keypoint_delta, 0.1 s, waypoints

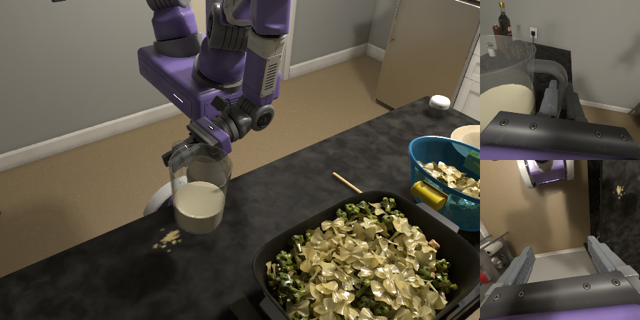R -395 298 971, 0 100 0, 58 0 -82, 94. L -125 568 728, -77 21 -60, -61 0 79, 14. Camera 773, 2 61 79, 100 -3 0

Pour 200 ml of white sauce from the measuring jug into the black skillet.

R500500500 L511484495516498478501499502
